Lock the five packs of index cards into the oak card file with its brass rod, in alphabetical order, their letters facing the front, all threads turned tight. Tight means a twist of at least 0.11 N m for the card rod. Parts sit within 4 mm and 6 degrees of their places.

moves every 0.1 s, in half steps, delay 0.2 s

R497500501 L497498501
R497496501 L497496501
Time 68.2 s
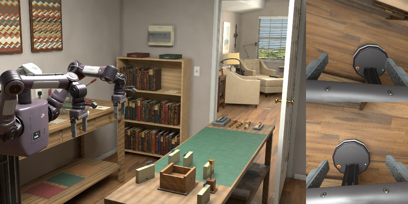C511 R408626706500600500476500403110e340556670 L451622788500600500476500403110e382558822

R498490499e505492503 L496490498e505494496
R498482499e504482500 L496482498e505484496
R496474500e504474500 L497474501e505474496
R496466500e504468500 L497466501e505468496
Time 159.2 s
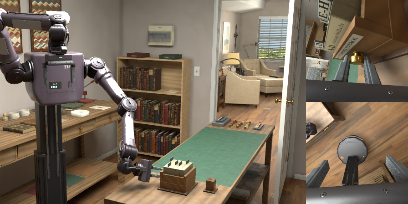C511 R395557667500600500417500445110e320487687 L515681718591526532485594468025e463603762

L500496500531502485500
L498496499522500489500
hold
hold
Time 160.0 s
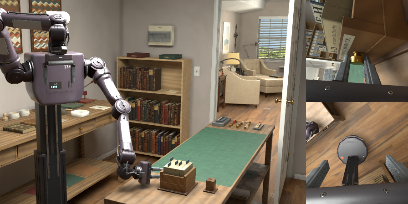C511 R395557668500600500417500445110e320487687 L515681719592514535492598482025e455604754

hold
hold
hold
L492498502
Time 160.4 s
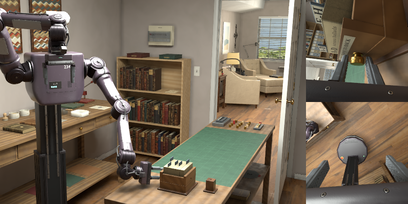C511 R395557667500600500417500445110e320487687 L516681718593514535492598483043e455604753

L476492498491500504500
L462486495482500508528
L460478503474500515500
L464466512465500518500
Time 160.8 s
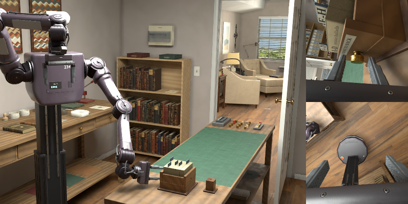C511 R395557667500600500417500445110e320487687 L511680717592519534489596476057e459604758

L468456521459500516500
L471450528455500519500
L475450530460498519500
L478454527469498515500
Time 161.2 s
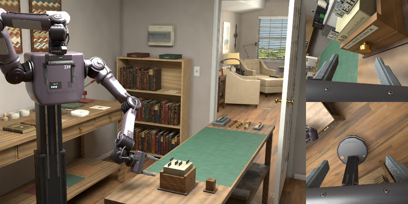C511 R395557667500600500417500445110e320487687 L504671721588541524475582449070e470602781

L482466520479500509500
L491482509
hold
hold
